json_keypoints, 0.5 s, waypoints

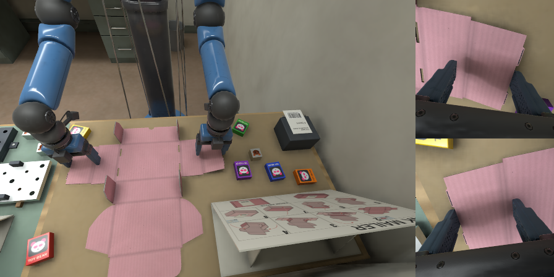R 450 -217 15, 0 5 -100, 0 100 5, 81. L 451 211 37, 0 -6 -100, 0 100 -6, 82. Base. Camera 790 111 623, -55 14 -83, 12 99 8
{"right": {"points": [449.7, -223.1, 134.6, 449.8, -266.8, 12.0, 449.6, -166.3, 17.5]}, "left": {"points": [450.6, 218.4, 156.7, 451.2, 261.9, 33.9, 450.8, 160.5, 40.0]}, "base": [0.0, 0.0, 0.000]}

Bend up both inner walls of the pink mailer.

{"right": {"points": [450.1, -223.4, 133.3, 450.1, -265.2, 10.2, 449.8, -165.4, 17.0]}, "left": {"points": [451.6, 205.3, 200.4, 451.1, 218.3, 71.0, 451.3, 122.2, 100.3]}, "base": [-0.2, 0.0, 0.000]}
